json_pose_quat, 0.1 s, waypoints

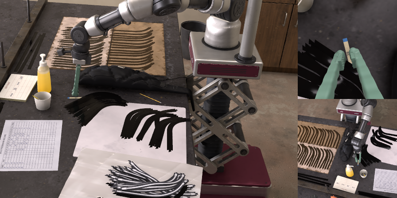R 637 243 35, 11 0 -99, 11 -99 1, 8. Camera 400 1936 1037, -3 -86 -52, -100 -1 7
{"arm": {"position": [0.637, 0.243, 0.035], "rotation": [0.001, 0.997, 0.053, 0.056], "gripper": 0.008}}

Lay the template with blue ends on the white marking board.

{"arm": {"position": [0.638, 0.243, 0.026], "rotation": [0.000, 0.997, 0.056, 0.058], "gripper": 0.009}}
